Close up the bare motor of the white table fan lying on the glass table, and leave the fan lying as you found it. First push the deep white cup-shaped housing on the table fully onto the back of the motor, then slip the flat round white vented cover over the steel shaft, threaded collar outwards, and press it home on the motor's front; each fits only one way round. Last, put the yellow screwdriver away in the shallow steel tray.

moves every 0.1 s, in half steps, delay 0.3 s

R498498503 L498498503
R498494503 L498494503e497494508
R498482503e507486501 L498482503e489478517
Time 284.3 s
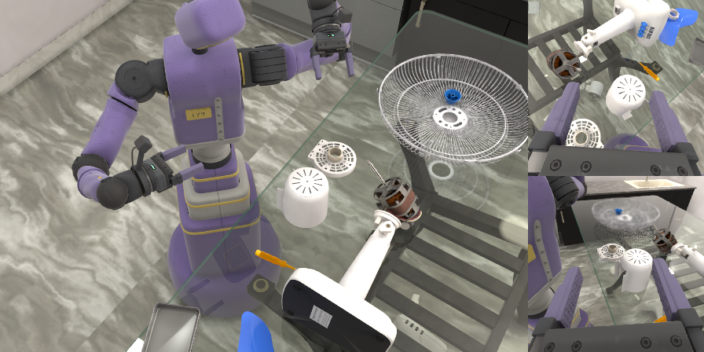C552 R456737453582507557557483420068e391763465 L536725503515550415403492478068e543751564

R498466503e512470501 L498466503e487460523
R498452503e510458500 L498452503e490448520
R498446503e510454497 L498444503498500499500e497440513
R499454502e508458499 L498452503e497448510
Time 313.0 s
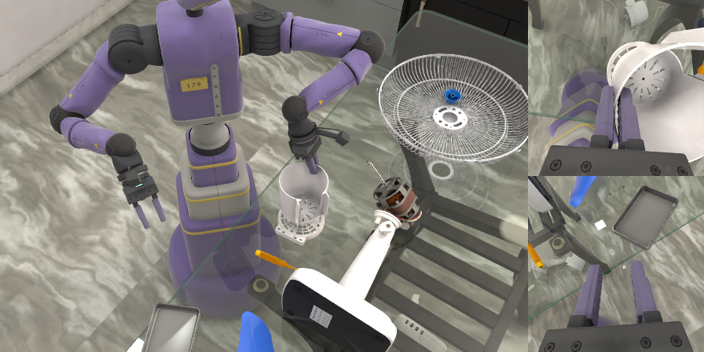C552 R434767428540558429413500451028e373753498 L526777475528594480452496412004e554715518

L500506503
L499512502498500499500
L499516502
L500514503497500500500
L500508503
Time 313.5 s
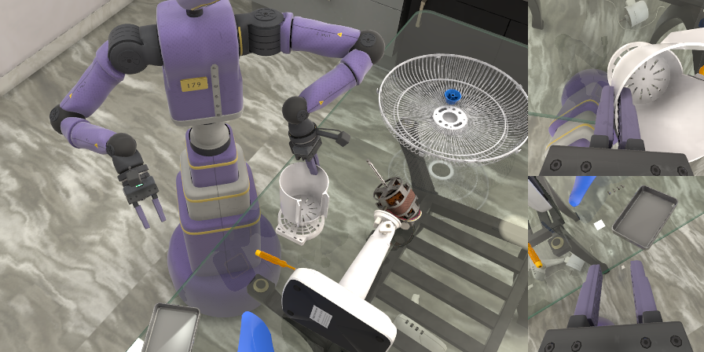C552 R434767429540558429413500451028e373753498 L526778475528594480452496412004e554715518

hold
L499502502
hold
hold
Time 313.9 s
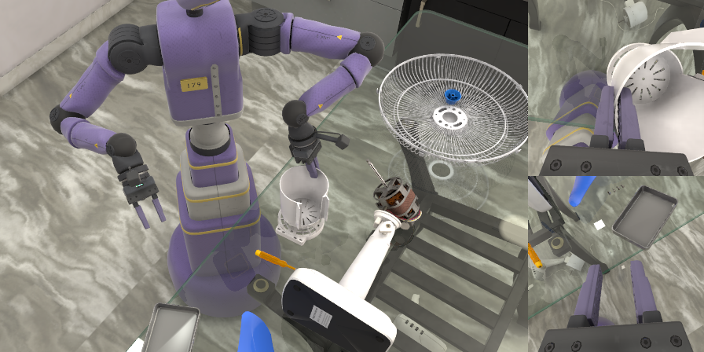C552 R434767429540558429413500451028e373753498 L526781475528594479452495412004e554716517

L499498502
hold
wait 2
L500500503500500500516
hold
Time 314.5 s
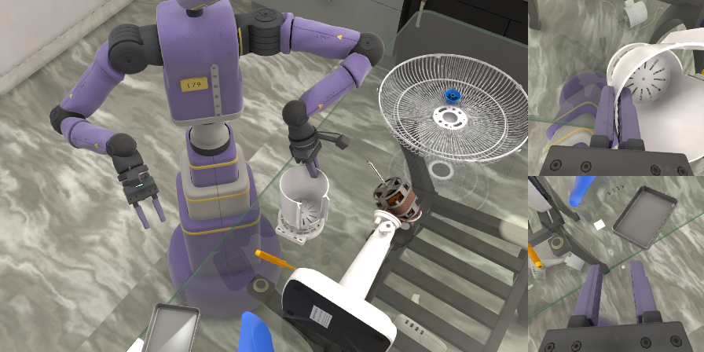C552 R434767428540558429413500451028e373753498 L526781475528594479452495412004e554716517

hold
L499498502
hold
hold
hold
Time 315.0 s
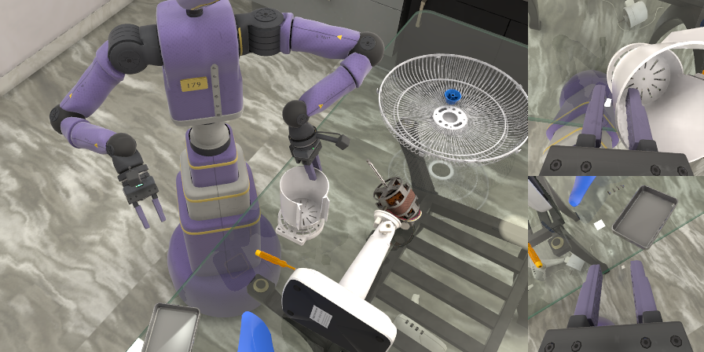C552 R434767429540558429413500451028e373753498 L526781475528594479452495412020e554716517

R499492502e492480491 L499496502
R499478502e481448482 L499482502e499498504
R499464502e478426480 L498466503e500492510
R499452504e482418481 L499454504e499480512
R499444504e486420482 L500444503498500499500e500474510
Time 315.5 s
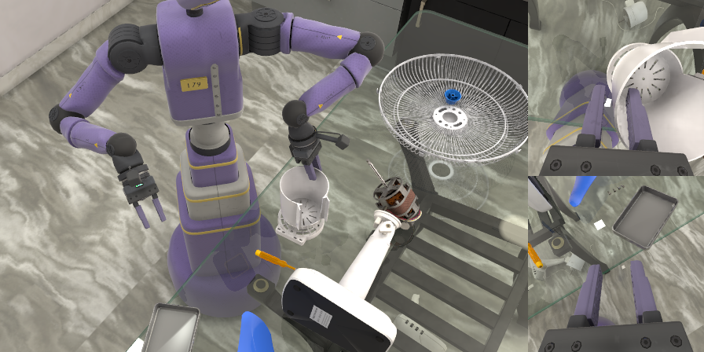C552 R434767429540558429413500451028e373751497 L526781475528594479452495412020e553716517

R499452502e491434488 L500452503e498472506
R499460502e498444493 L499460502e498472503
R499456502e498444493 L499456502e498470503
R499456502e498444493 L499456502e498470503
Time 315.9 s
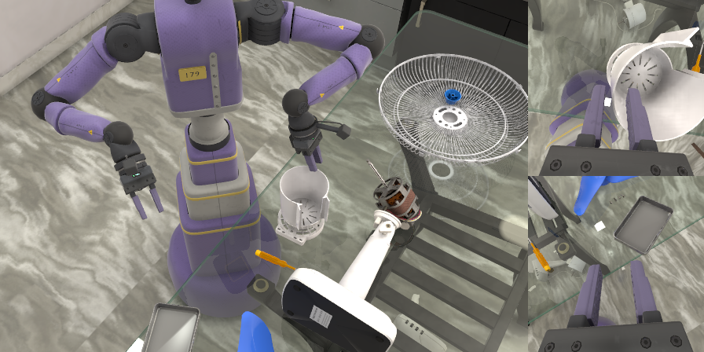C552 R434756429540558429413499451028e368734493 L526771475529593479452495412020e554712520

R500464503e499446494 L499464502e496474502
R500478503e501458496 L499478502e496484502
Re501478496 Le499500502
R498498503
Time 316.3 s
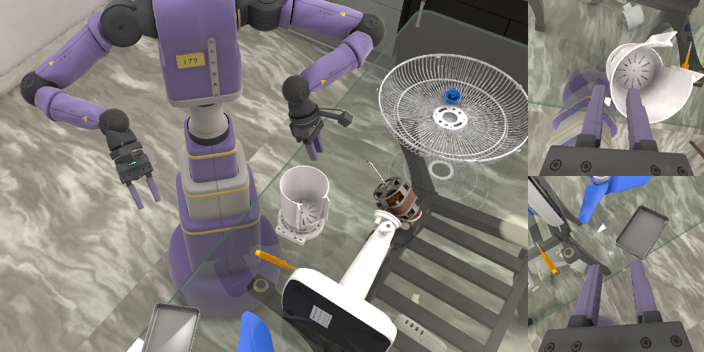C552 R434747428540558429413500451028e367721492 L526761475529593479452495412020e553705522

hold
L500496503
hold
hold
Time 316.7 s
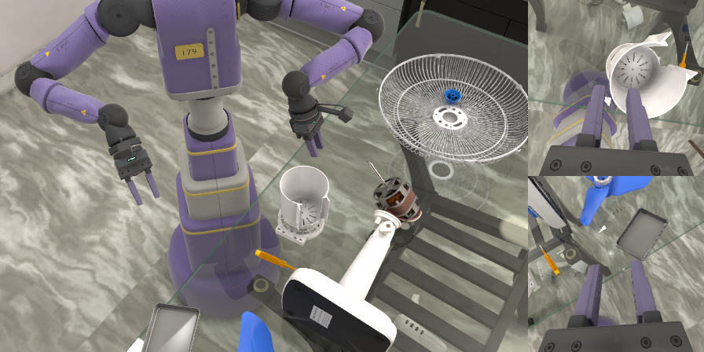C552 R434744428540558429413500451028e367715491 L526759475529593479452495412020e552704522

L504500501497494500500
L511504499492482501500
L522510497482466504500
L534514496472452503500
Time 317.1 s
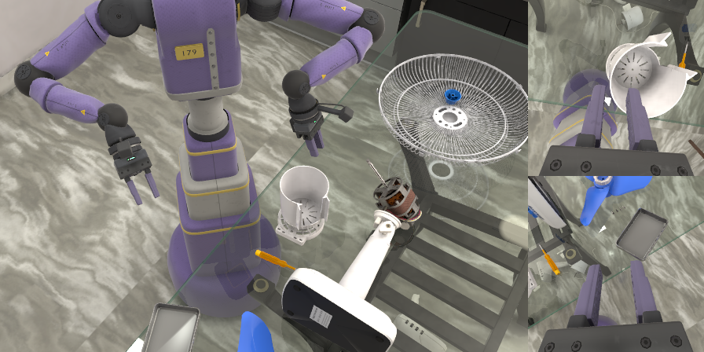C552 R434744428540558429413500451028e367714492 L526758475529593479452495412020e553704523

R500498503 L542516498465442503500
L550518501458434505500
L553518504453432508500
L555514508450434512500
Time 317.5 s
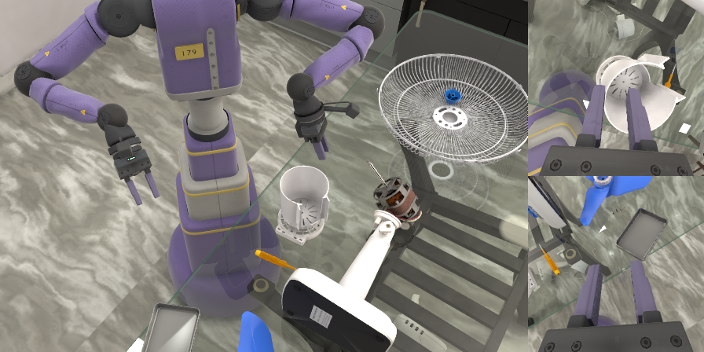C552 R434744428540558429413500451028e367714492 L531761474533591474475482405020e553704525

L554512512450438512500
L547510514453446511500
L542508515456454514500
L534506514463464514500
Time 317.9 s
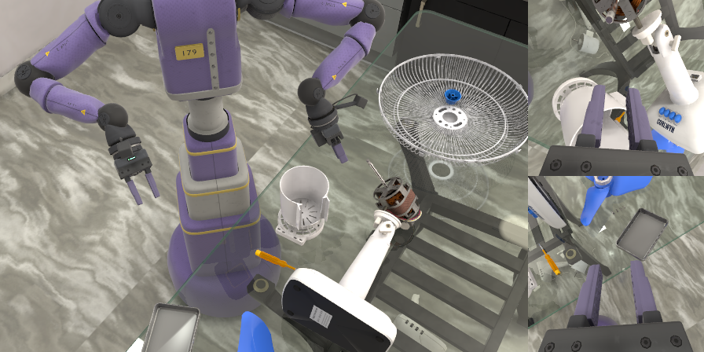C552 R434744428540558429413500451028e367714491 L541765474542584465519454413020e554703532

L524504514471472511500
L514500511479482507500
L507500508489490504500
hold
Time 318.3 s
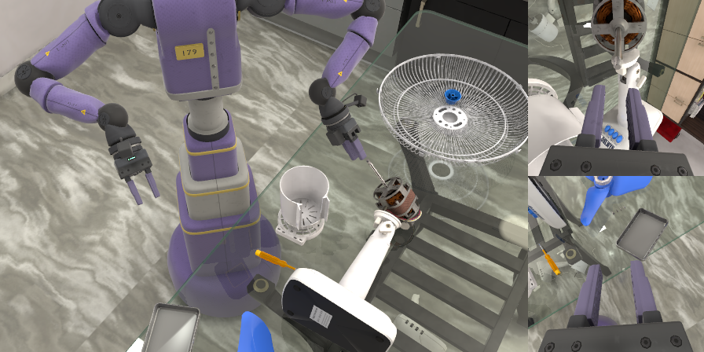C552 R434744428540558429413500451028e367715491 L553767477550574454555432451020e554700537

hold
L500498500
L504504498
L511514496
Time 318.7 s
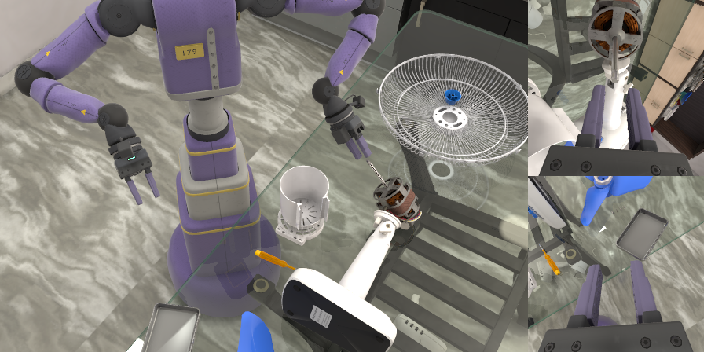C552 R434744428540558429413500451028e367715491 L555768478552571452562430463020e554700538

L517524491
L523530487499500502500
L527532485
L526532487502500501500
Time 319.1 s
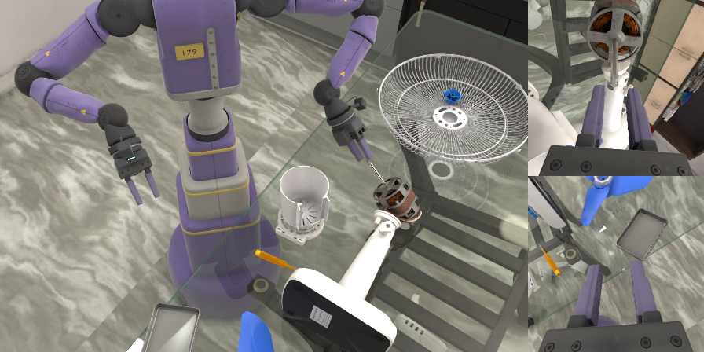C552 R434744428540558429413500451028e367715491 L556769477552571452561430463020e554701538

L520524490
L512514494
L504506498
hold
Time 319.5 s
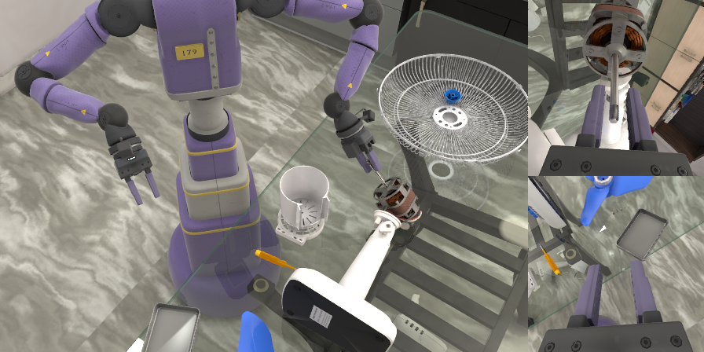C552 R434744428540558429413500451028e367714491 L562776474551571452562431463020e553705535

hold
L498498503500500500480
hold
hold
hold
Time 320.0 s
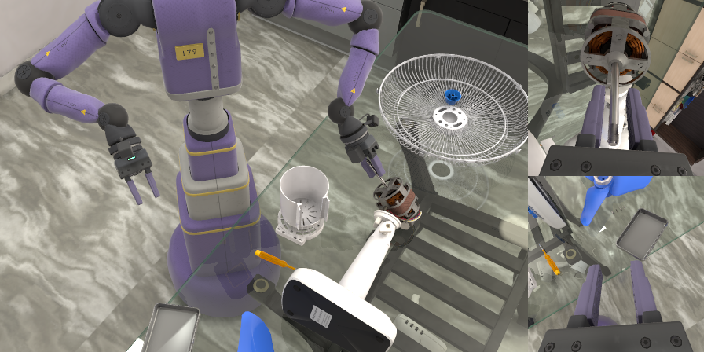C552 R434744429540558429413500451028e367714491 L564779473551572452562431463020e553706534

hold
hold
hold
hold
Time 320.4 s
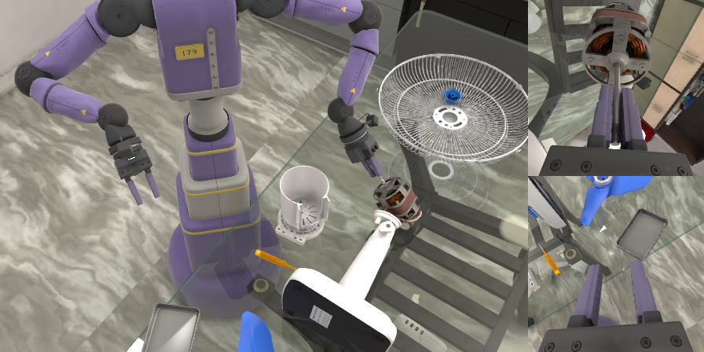C552 R434744428540558429413500451028e367715491 L564779473551572453562431463008e553706534

L498486499501500498500
L498472496504500495500
L493450492509500489500
L490430490511498486500
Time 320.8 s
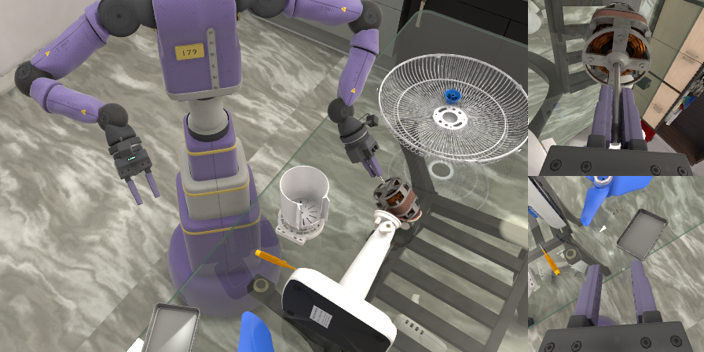C552 R434744428540558429413500451028e367714491 L564779473551572453562432462008e553706534

L485426490513496490500
L480418490511494493500
L476420489511490496500
L474428485511490499500
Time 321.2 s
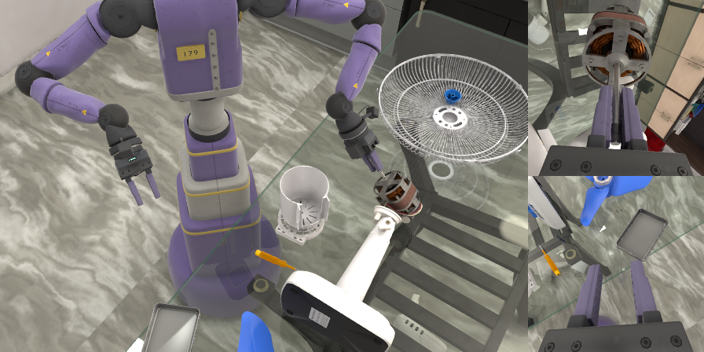C552 R434744428540558429413500451028e367714492 L563770471553576462562435456008e554703534

L472432483512490501500
L471432485510488503500
L468438485510486503500
L468444485509484505500
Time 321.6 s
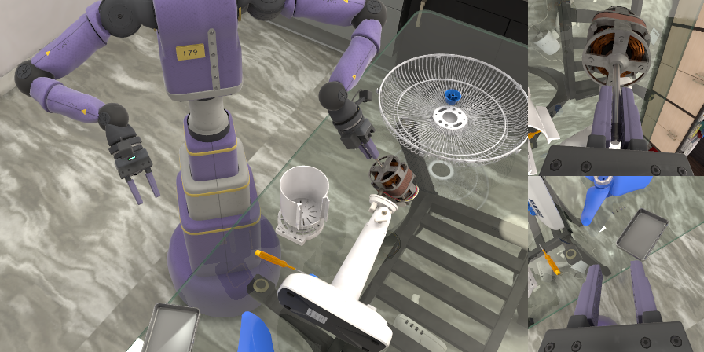C552 R434744429540558429413500451028e367714492 L558757469555580475566441453008e554702530

L470448486507482508500
L469452488505482509500e486496450
L467454487505480509500e488488454
L467454487505480509500e484484452
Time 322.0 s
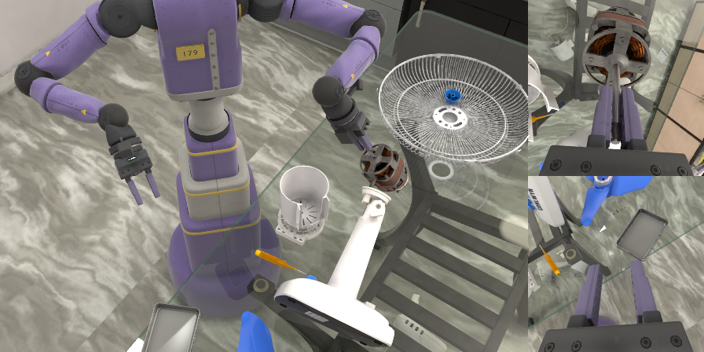C552 R434744428540558429413500451028e367714492 L551744466551586494576452456008e552703521

L466456488505482509500e485480458
L466458488504482511500e485470460
L467466490503480510500e486468466
L469472491500480510500e485472468
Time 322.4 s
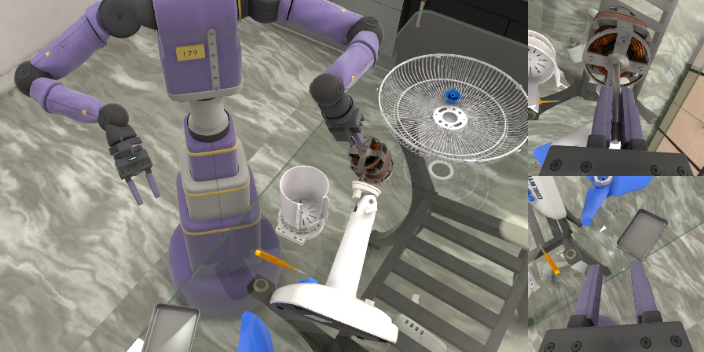C552 R434744428540558429413500451028e367714492 L546737463543590506586461466008e550701511

L469476491499480512500e485482473
L469476491499480512500e485490478
L471478492499478512500e486490479
L469480491499478512500e486484479
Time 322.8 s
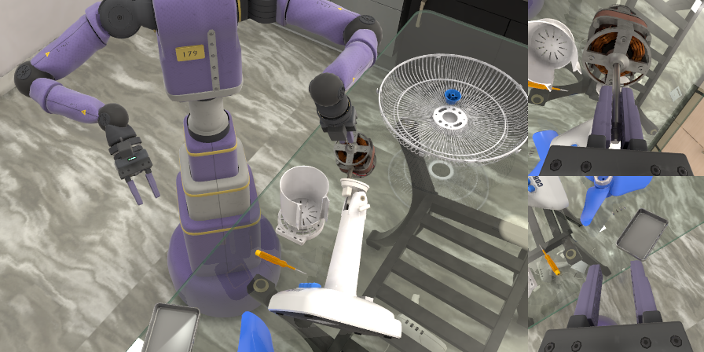C552 R434744428540558429413500451028e367714492 L539732460530594516595474481008e547695504

L467480490497480513500e486484479
L470480486497480510500e485482478
L469484481497478510500e483480479
L469488475495478509500e482480478
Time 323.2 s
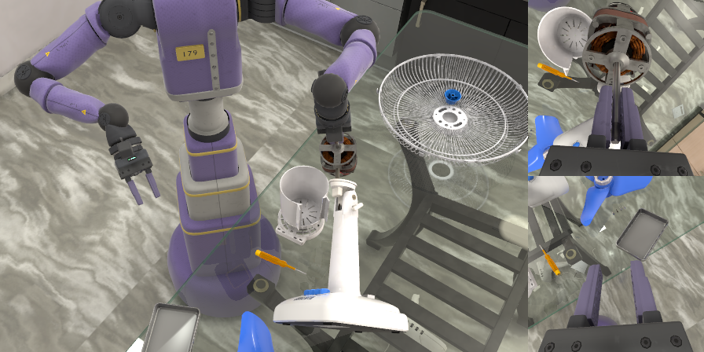C552 R434744428540558429413500451028e367714492 L532730457515597520599485498007e545693501

L471488472494478508500e480484477
L473488473494480508500e482488478
L479488481495484506500e485490483
L486488489496490502500e489494489
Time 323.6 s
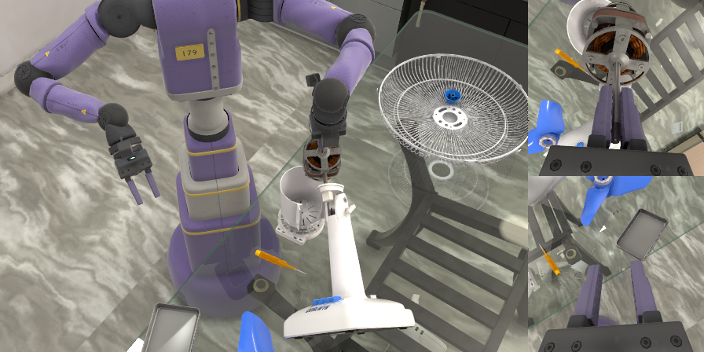C552 R434744429540558429413500451028e367714492 L527728454503598522599494513007e542689497

L492488497497496500500e492496491
Le495498493
hold
hold
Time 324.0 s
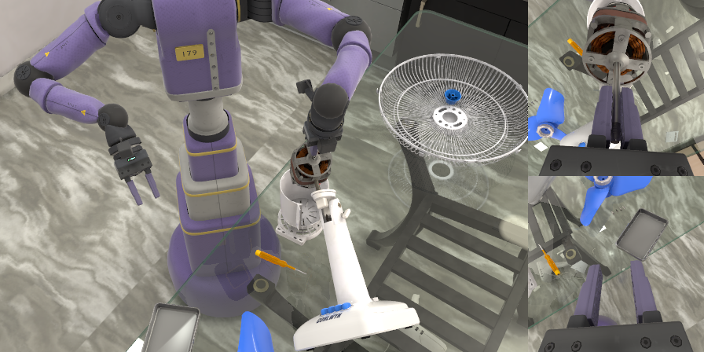C552 R434744428540558429413500451028e367714492 L522728449495598520597500526008e539688494

L498496506494502498500
L496504512491502498500
L494512518488502499500
L493518522487502497500
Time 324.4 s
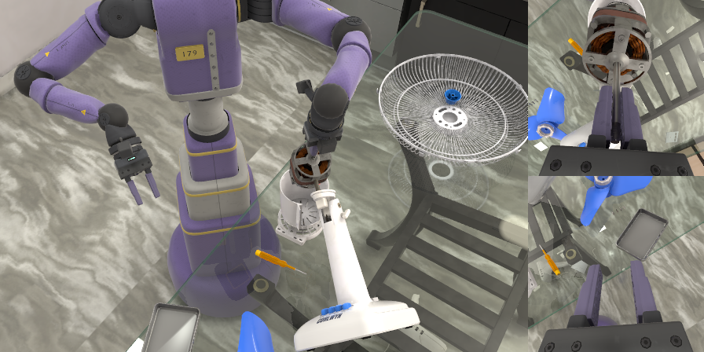C552 R434744428540558429413500451028e367714492 L522728449495598520597500526008e539688494

L494524523488500496500e517510524
L494526523490500497500e512510517
L493526522490500497500e510510516
L493528522491500498500e509510515
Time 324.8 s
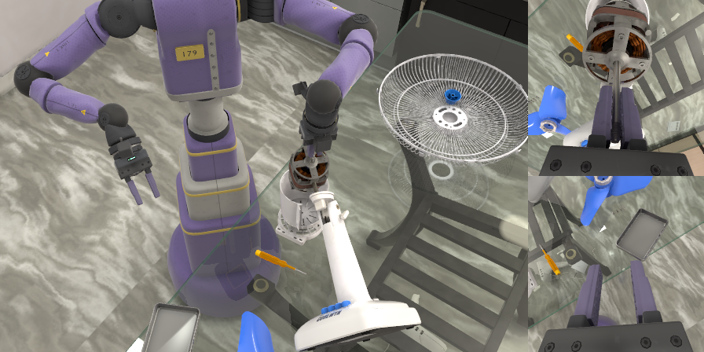C552 R434744428540558429413500451028e367714492 L521734452497599510597500524008e544690499

L494530523491500498500e511510519
L495530522491500498500
L495526519493500499500
L494522518494500498500
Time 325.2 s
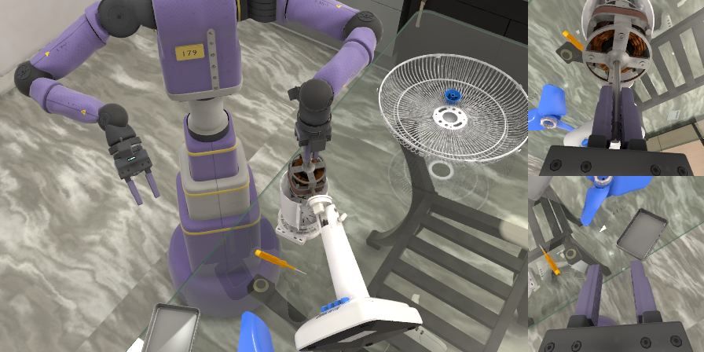C552 R434744428540558429413500451028e367714492 L520742456500600500597500524007e547693505

L495520516496500499500
L496516512494500501500
L497514510496500499500
L496512512496500499500
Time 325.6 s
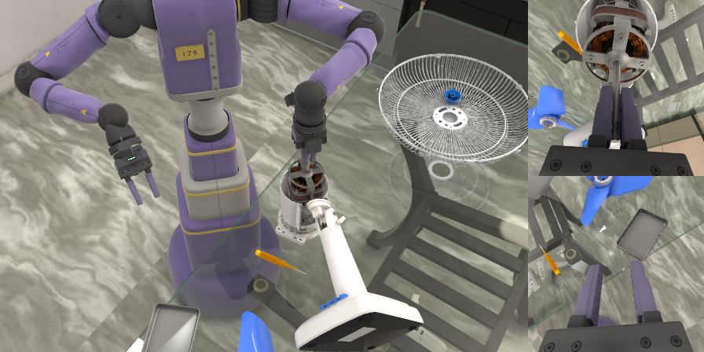C552 R434744428540558429413500451028e367714492 L519750460503600492597499524007e550696510

L497508510497500500500
L497502508499500502500
hold
L498492503
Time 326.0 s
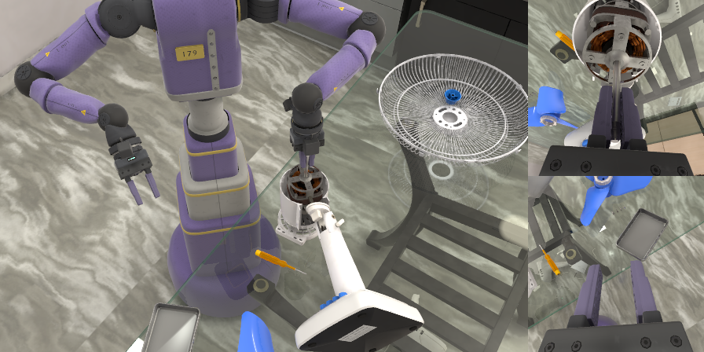C552 R434744428540558429413500451028e367715492 L519755462504599487597500524008e551698512

hold
hold
L498496506500500500500
L497498508497500500500
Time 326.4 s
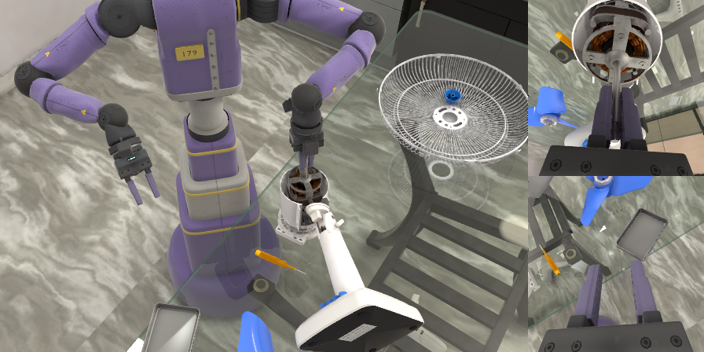C552 R434744428540558429413500451028e367715491 L518756462504599485597500524008e551698513

L497498508496500499500
L495498506496500499500
hold
hold
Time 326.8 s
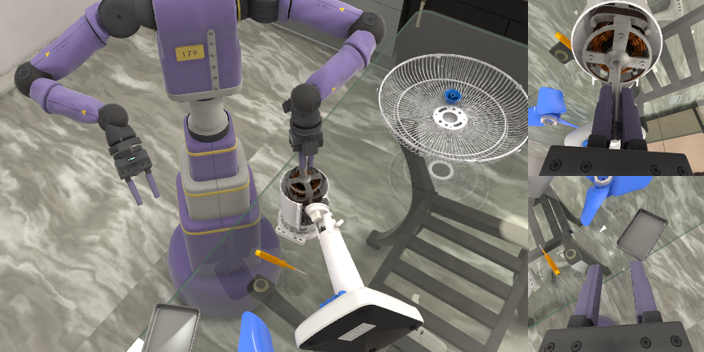C552 R434744428540558429413500451028e367715491 L518757463504599484597500524008e551699513

L498490503
hold
hold
L498496503
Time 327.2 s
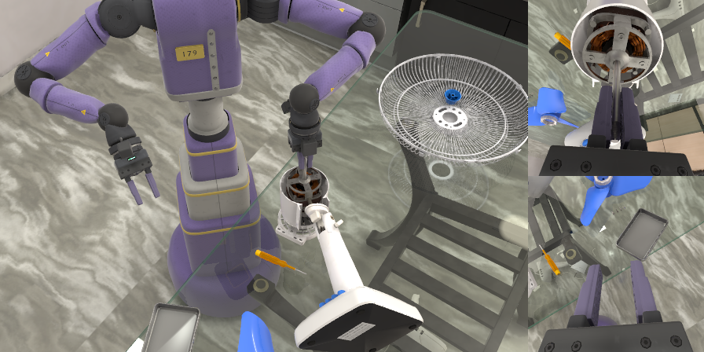C552 R434744428540558429413500451028e367714492 L518758463505598483597500524008e551699514

L498502503
L499504502
L499504502
L498506503
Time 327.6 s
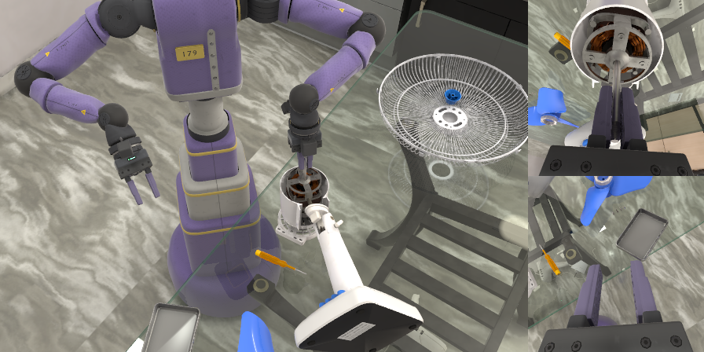C552 R434744429540558429413500451028e367714492 L518759463505598482597500524008e551699514

L499516504
L499508504
L499508504
L499512504
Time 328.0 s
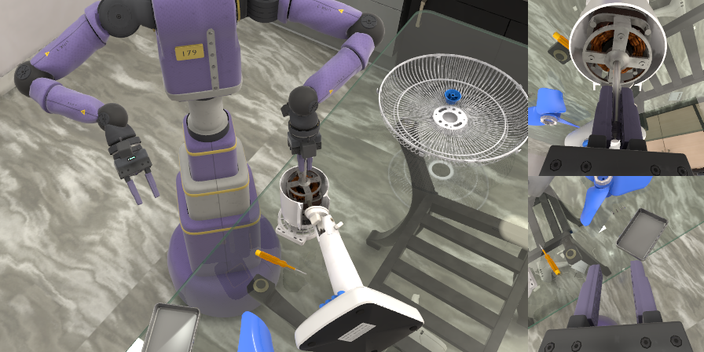C552 R434744429540558429413500451028e367715491 L518760463505598481597499524007e551700514

hold
hold
hold
hold
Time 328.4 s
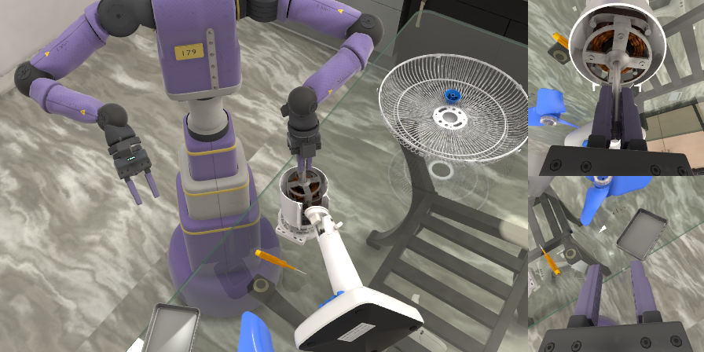C552 R434744429540558429413500451028e367715491 L518760463505598482597499524008e551700513

L500506503503500502500
L502496501506500505500
L504480498511498506500
L504464495512500507500
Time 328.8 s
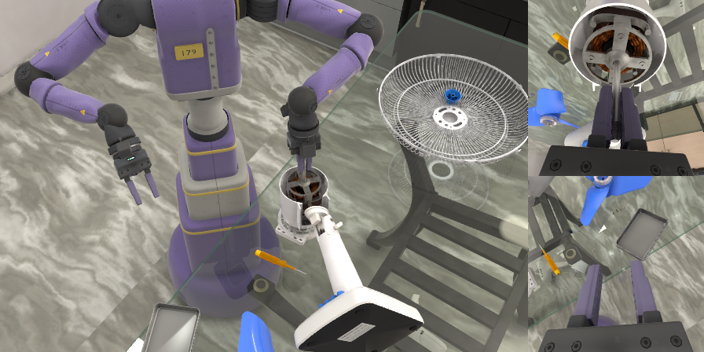C552 R434744428540558429413500451028e367715491 L518760463505598482597499524008e551700513

L510458500512504504500
L521462506508508499500
L537472514505516494500
L550482517502522491500
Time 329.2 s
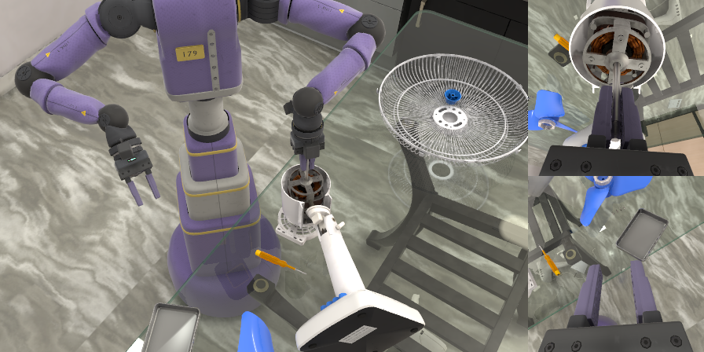C552 R434744428540558429413500451028e367715491 L519757462502599489597500524008e550699512

L556484516500524490500
L556484516500524487500
L552488515500524487500
L547492514498524486500
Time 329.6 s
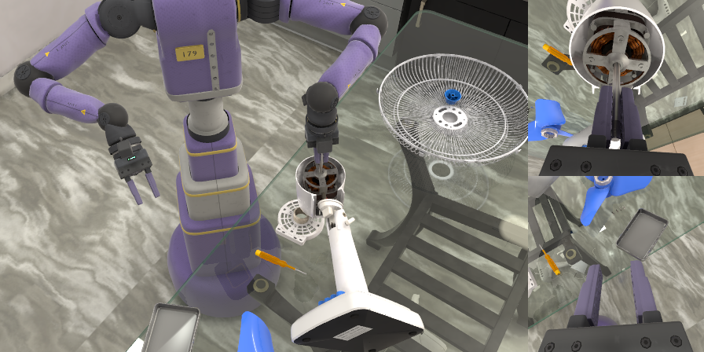C552 R434744429540558429413500451028e367714492 L529754464506600494599494511007e552697516

L541496512498522486500
L535500510497522485500
L534502509498522483500
L534502509498520483500
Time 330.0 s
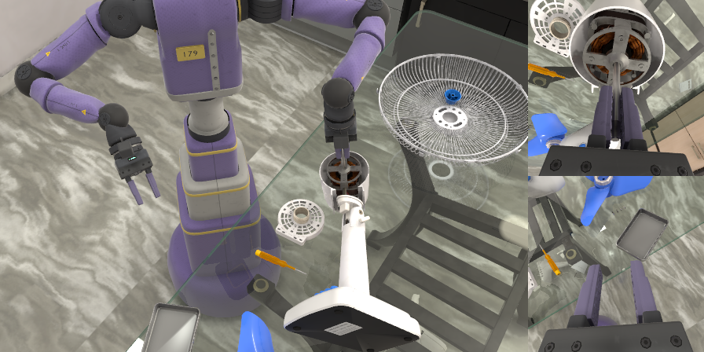C552 R434744428540558429413500451028e367714492 L540754467514599493599485494008e554696522

L534504509498520483500
L531504509498520483500
L528504509498520480500
L524508509498518480500
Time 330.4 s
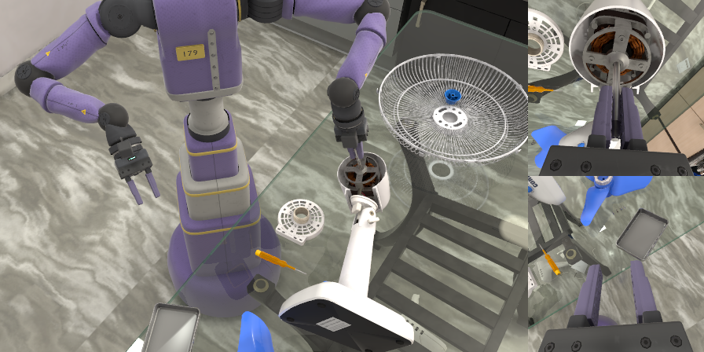C552 R434744428540558429413500451028e367714492 L550757469527595486593471477008e554696527

L522510507499516482500
L521512506498516480500
L521514506496516479500
L519514508495516483500
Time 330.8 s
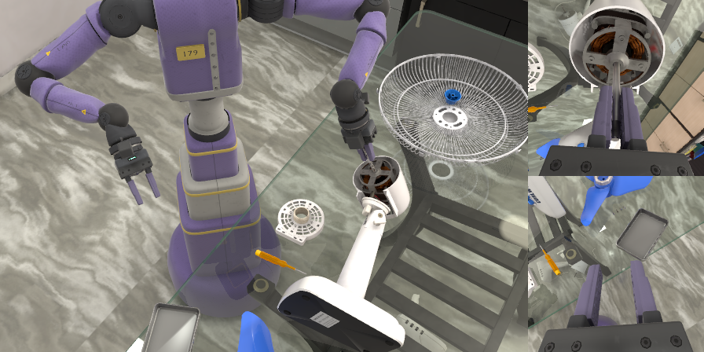C552 R434744429540558429413500451028e367714492 L557760470537590478583457464008e555697531

L519518508494512488500
L515520507493510489500
L508514506495506491500
L503506505495504493500
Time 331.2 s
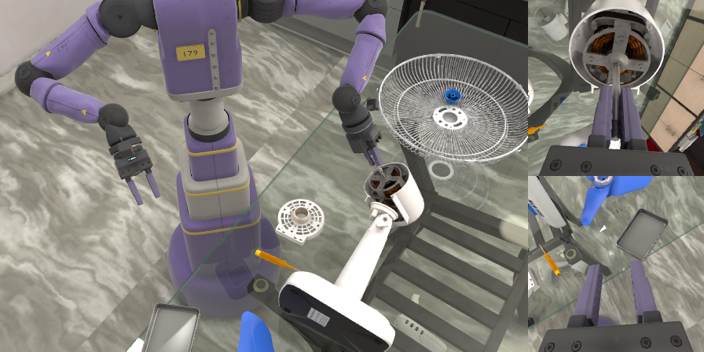C552 R434744428540558429413500451028e367714492 L562766471545584468571445456007e555698533

hold
hold
L499488502496500492500
L499490502
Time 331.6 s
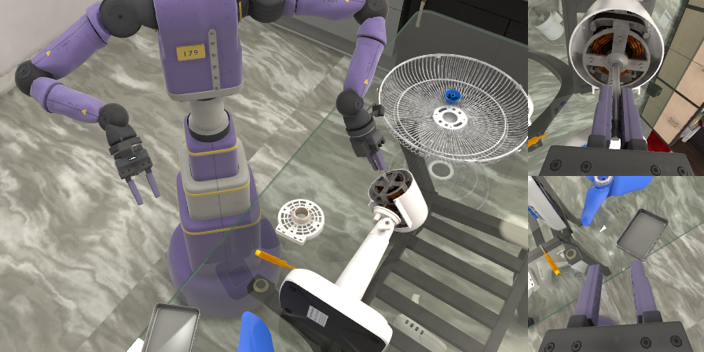C552 R434744428540558429413500451028e367714492 L565771472544582464568443454008e555699533

hold
hold
L499492502
L499496502495500493500
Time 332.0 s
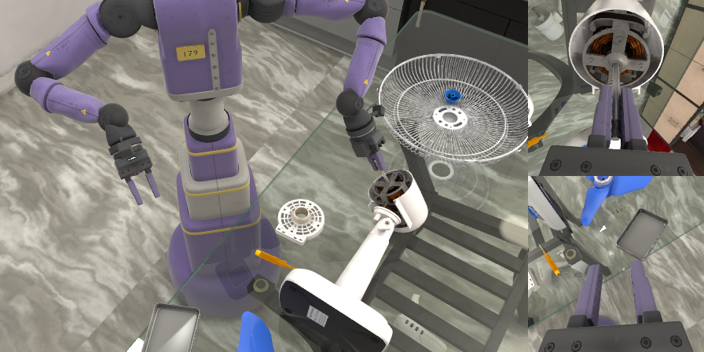C552 R434744428540558429413500451028e367714492 L565771472544582464568443454008e555699533

L499498504494500495500
L499500504494500495500
L498492503500500500500
hold
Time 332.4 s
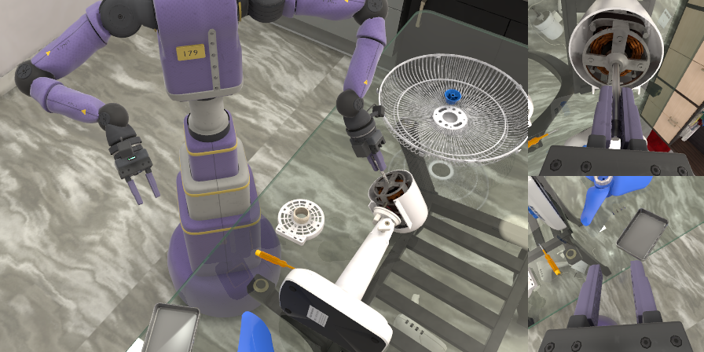C552 R434744429540558429413500451028e367714492 L565772472544582463568443454008e555699533

hold
hold
hold
hold
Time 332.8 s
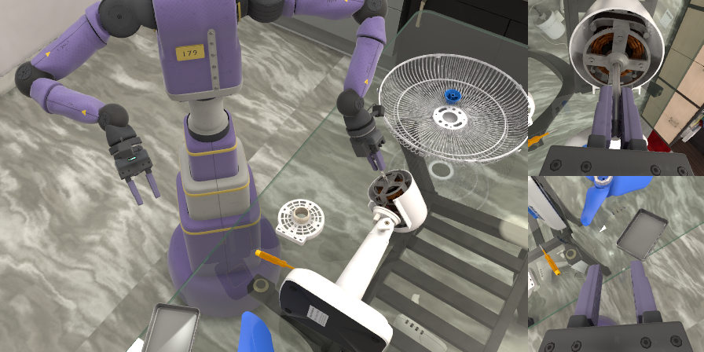C552 R434744428540558429413500451028e367715491 L564772472543582464569444454008e555699533

L498492503500500500500
hold
L495492503
hold
